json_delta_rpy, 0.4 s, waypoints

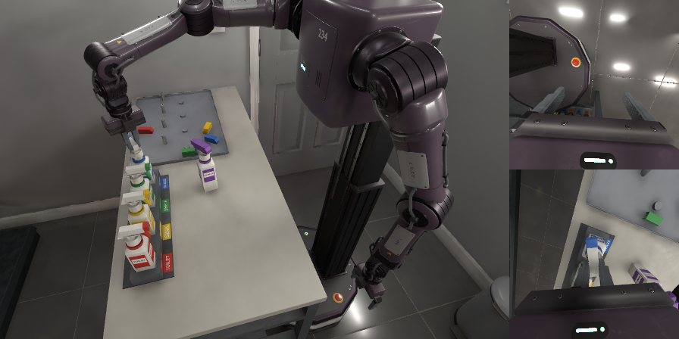R 634 -207 1054, 0 0 -100, -91 -41 0, 16. L -59 281 568, -1 0 -100, 0 100 0, 110. Base. Camera 453 595 1625, -20 -70 -69, -96 28 0

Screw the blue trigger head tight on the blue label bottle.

{"right": {"position": {"x": 0.2, "y": -0.6, "z": 0.0}, "rotation": {"roll": 0.1, "pitch": -0.5, "yaw": -50.2}, "grip": 0.00}, "left": {"position": {"x": 0.2, "y": -0.2, "z": 0.2}}}
